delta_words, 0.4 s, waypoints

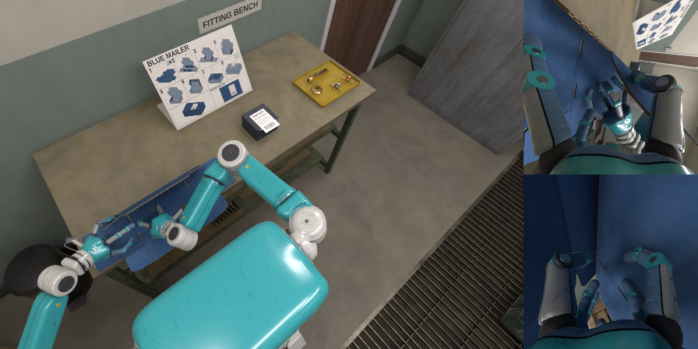R -356 948 383, -69 54 48, -10 59 -80, 54, tips 0 -35 123, 32 0 123, 0 32 123, -34 0 123. L -428 892 325, 41 39 83, -54 -62 56, 75, tips 0 43 123, 96 0 108, 0 -45 123, -96 0 108. Base. Camera 1820, 3 85 52, 100 -3 0

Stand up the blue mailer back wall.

R right 1 down 8 away 1 tipright 1 open 19t500500500i521500501m500519501r500500500 L left 4 up 3 away 5 tipnear 2 tipright 2 close 2t500499500i500500500m500499499r500500500 B500500500
